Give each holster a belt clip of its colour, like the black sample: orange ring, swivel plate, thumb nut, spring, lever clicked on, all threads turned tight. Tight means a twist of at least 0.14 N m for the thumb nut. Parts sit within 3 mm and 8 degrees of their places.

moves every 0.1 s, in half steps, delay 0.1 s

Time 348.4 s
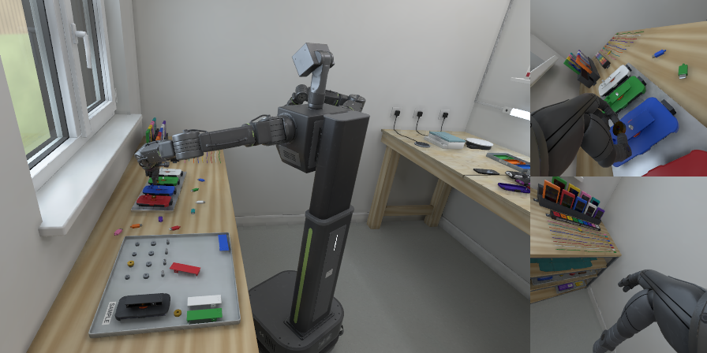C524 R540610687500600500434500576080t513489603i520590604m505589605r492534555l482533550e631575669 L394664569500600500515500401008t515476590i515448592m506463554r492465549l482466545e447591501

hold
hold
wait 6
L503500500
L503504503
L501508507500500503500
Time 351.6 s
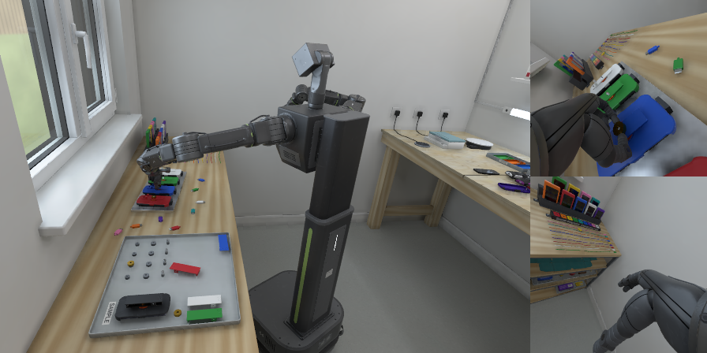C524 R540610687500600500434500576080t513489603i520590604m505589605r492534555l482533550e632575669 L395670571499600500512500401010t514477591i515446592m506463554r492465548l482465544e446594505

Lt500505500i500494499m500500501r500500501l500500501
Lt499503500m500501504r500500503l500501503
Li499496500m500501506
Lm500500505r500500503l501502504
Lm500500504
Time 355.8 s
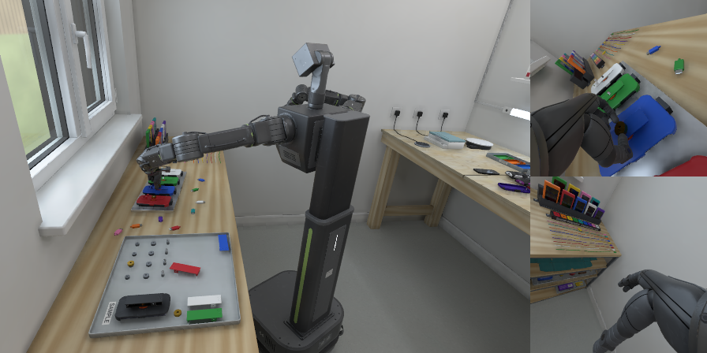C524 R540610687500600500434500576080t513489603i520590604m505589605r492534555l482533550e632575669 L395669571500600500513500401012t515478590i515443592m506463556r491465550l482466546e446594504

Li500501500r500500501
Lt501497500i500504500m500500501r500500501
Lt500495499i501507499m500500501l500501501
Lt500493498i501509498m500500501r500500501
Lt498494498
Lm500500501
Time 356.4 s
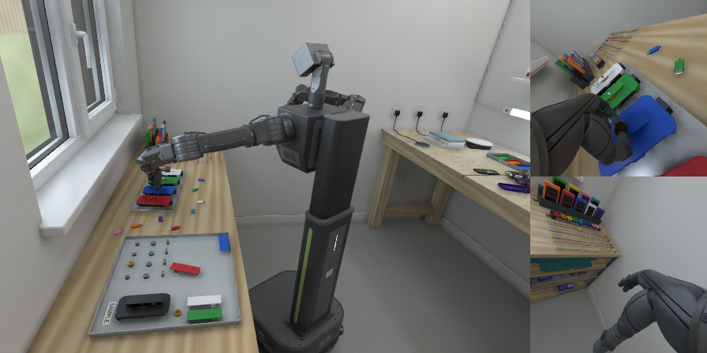C524 R540610687500600500434500576080t513489603i520590604m505589605r492534555l482533550e632575669 L395669571500600500513500401008t516475590i515447592m506463559r492465553l482467548e446594504

Lt497494499i502506498
Lt497494498
Lt496494498i503507497
Lt496493498i503508497
Lt496492498i503508497r500500501
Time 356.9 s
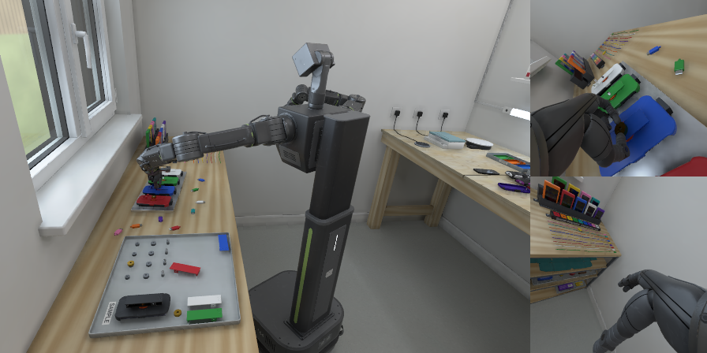C524 R541610687500600500434500576080t513489603i520590604m505589605r492534555l482533550e632575669 L395669571500600500513500401007t512475590i518447593m506463560r492465553l482467548e446594504

Lt497492498i502509497
hold
Lt497499500i502502499
Lt496501499i503499499
Lt496502499i502497499
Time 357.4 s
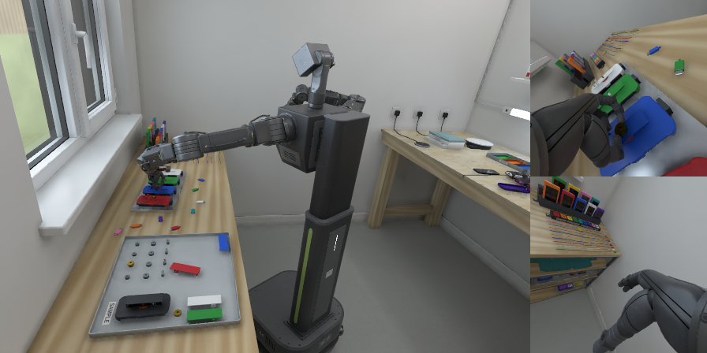C524 R541610687500600500434500576080t513489603i520590604m505589605r492534555l482533550e631575669 L395669571500600500513500401004t505473590i524450592m506463560r492465554l482467548e446594504

L502500499t501503500i500496500l500500501
Lt506504500i494495500
Lt511503500i490496500
Lt511502500i491497500
Lt507500500i495501500
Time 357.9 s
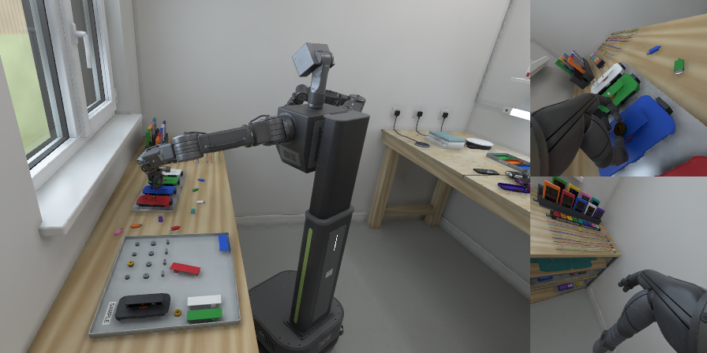C524 R540610687500600500434500576080t513489603i520590604m505589605r492534555l482533550e632575669 L395670571500600500513500401012t511477590i518443592m506463560r492465554l482467549e446594504

Lt503496499i499506499
Lt500493499i500509498
Lt499493499i501508498
Lt498495499
hold
Lt497494498i502507497
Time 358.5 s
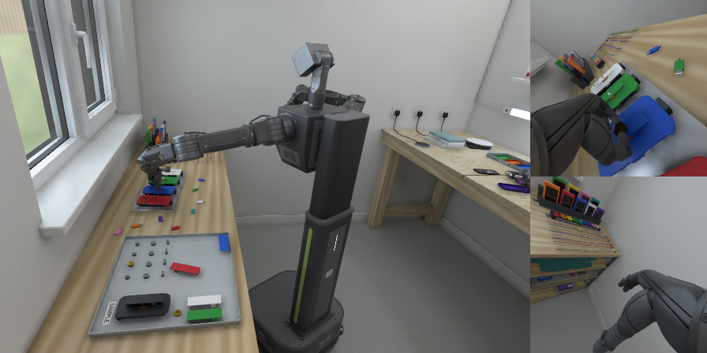C524 R541610687500600500434500576080t513489603i520590604m505589605r492534555l482533550e632575669 L395669571500600500513500401007t515475590i515447592m506463560r492465554l482467549e446594504

Lt496494498i503507497
Lt496493498i504508497
Lt496493498i503508497
Lt497492498i502509497
Lt498492498
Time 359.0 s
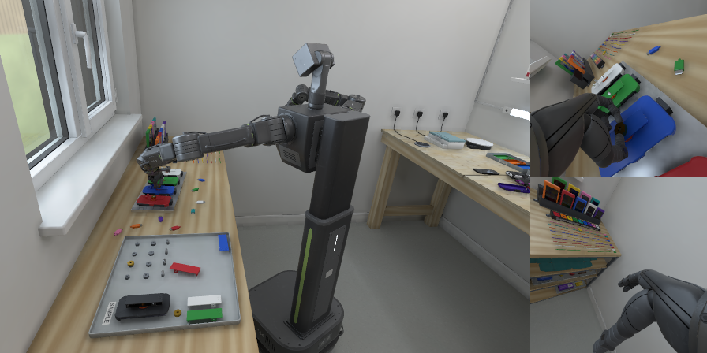C524 R541610687500600500434500576080t513489603i520590604m505589605r492534555l482533550e631575669 L395669571500600500513500401007t510474590i520447592m506463560r492465554l482467549e446594504

Lt497498500i502503499
Lt497500500i503500499
Lt496502500i503497500
Lt499503500i501496500
Lt504503500i496495500
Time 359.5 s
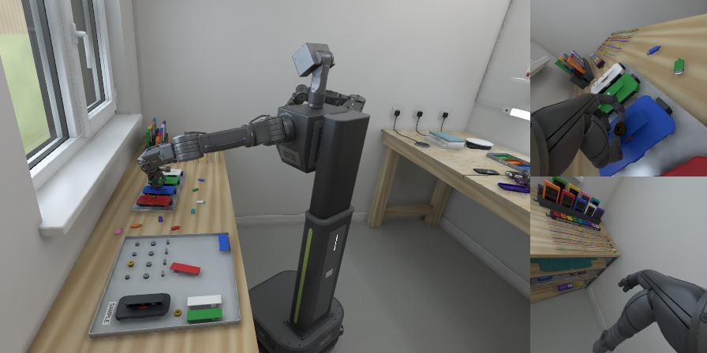C524 R540610687500600500434500576080t513489603i520590604m505589605r492534555l482533550e631575669 L395670571500600500513500401005t504473590i526449592m506463560r492465554l482467549e446594504

Lt509504500i491496500
Lt511503500i489497500
Lt509501500i493500500
Lt504497499i497504499
Lt501494498i500508498
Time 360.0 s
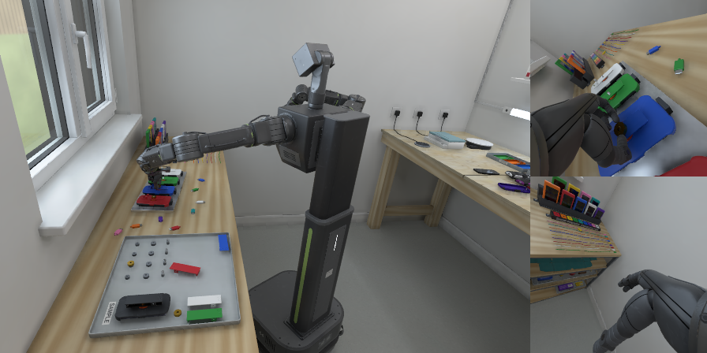C524 R540610687500600500434500576080t513489603i520590604m505589605r492534555l482533550e632575669 L395670571500600500513500401012t514478590i515443592m506463560r492465554l482467549e446594504

Lt500493498i501508498
Lt499494499i501507498
Lt498494499
Lt497494498i502507497
Lt497494498i503507497
Lt496494498i504508497
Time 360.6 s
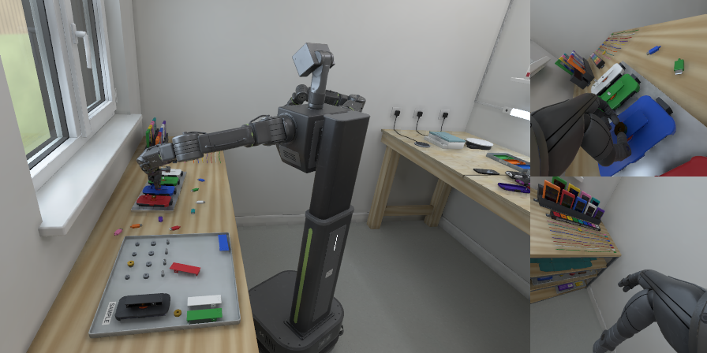C524 R541610687500600500434500576080t513489603i520590604m505589605r492534555l482533550e632575669 L395669571500600500513500401008t514475590i515447592m506463560r492465554l482467549e446594504

Lt496493498
Lt497492498i503508497
Lt498492498i501509497
Lt499492498i500508497
Lt497500500i502501499
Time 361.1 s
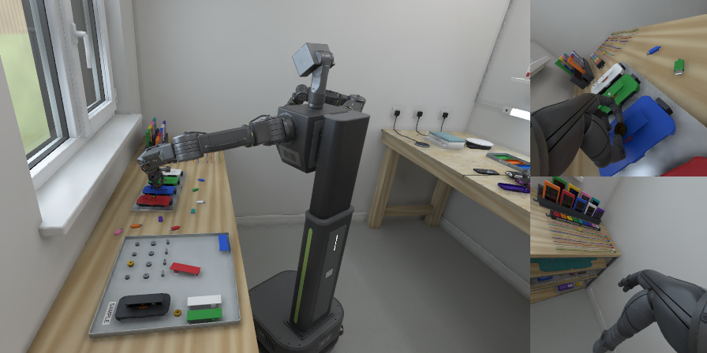C524 R541610687500600500434500576080t513489603i520590604m505589605r492534555l482533550e631575669 L395669571500600500513500401005t507473590i523449592m506463560r492465554l482467549e446594504

Lt496502500i503498499
Lt497503500
Lt502503500i499496500
Lt508503500i493495500
Lt511503500i489496500
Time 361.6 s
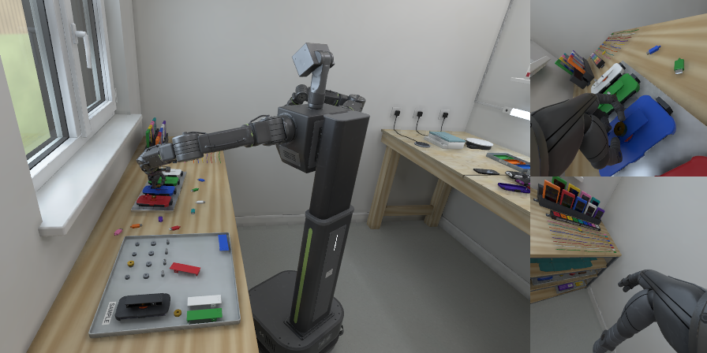C524 R540610687500600500434500576080t513489603i520590604m505589605r492534555l482533550e631575669 L395670571500600500513500401007t503475590i525447592m506463560r492465554l482467549e446594504

Lt510502500
Lt506499500i496502500
Lt502496499i499506499
Lt500493498i501509498
Lt499494498
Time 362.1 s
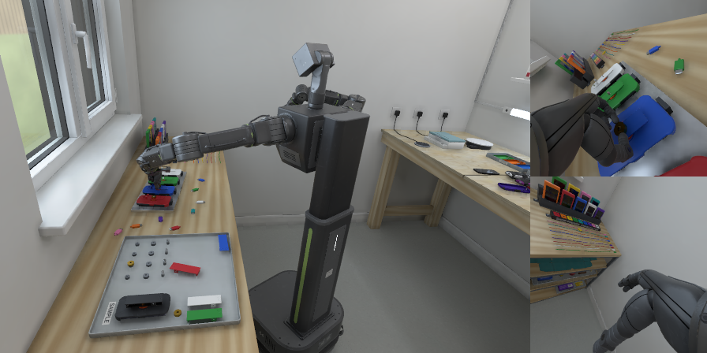C524 R540610687500600500434500576080t513489603i520590604m505589605r492534555l482533550e632575669 L395670571500600500513500401010t516476590i515445592m506463560r492465554l482467549e446594504

Lt498494498
Lt498494498
Lt497494498i502507497
Lt496493498i503507497
Lt496493498i504508497
Lt496492498i503508497
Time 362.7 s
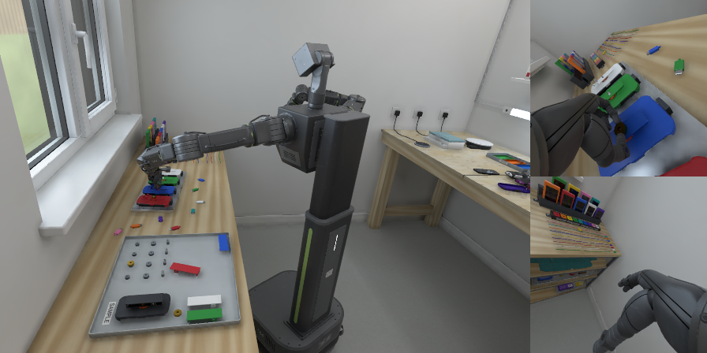C524 R541610687500600500434500576080t513489603i520590604m505589605r492534555l482533550e632575669 L395669571500600500513500401008t512475590i517447592m506463560r492465554l482467549e446594504

Li502509497
Lt499492498
Lt497499500i502502500
Lt496501500i503499500
Lt496503500i503498500
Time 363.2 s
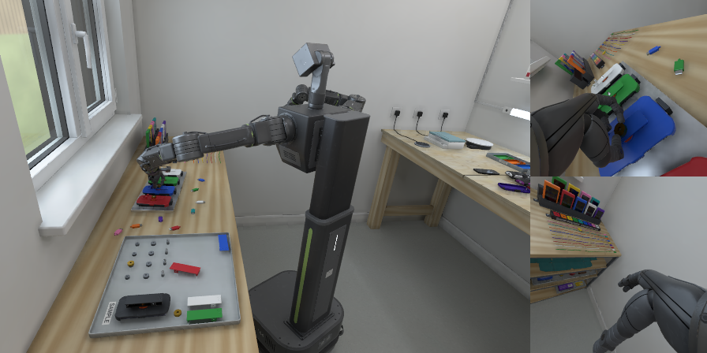C524 R541610687500600500434500576080t513489603i520590604m505589605r492534555l482533550e631575669 L395669571500600500513500401004t505472590i524449592m506463560r492465554l482467549e446594504

Lt500503500i501497499
Lt506503500i496495500
Lt511503500i491495500
Lt511503500i490497500
Lt507500500i493501500
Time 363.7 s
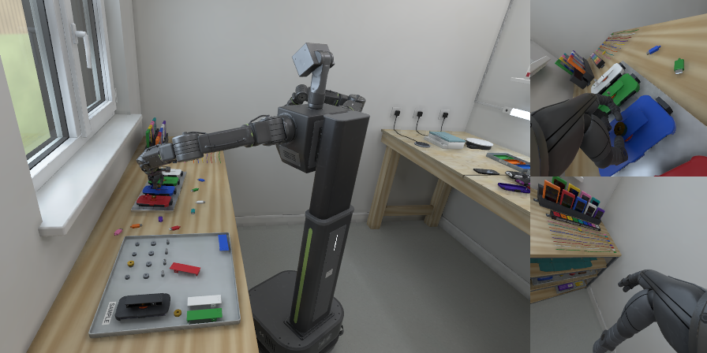C524 R540610687500600500434500576080t513489603i520590604m505589605r492534555l482533550e632575669 L395670571500600500513500401011t511477590i519443592m506463560r492465554l482467549e446594504

Lt503497499i497505499
Lt500494498i500508498
Lt500493498i501508498
Lt498494499
Li501507498
Lt497494498i502507497
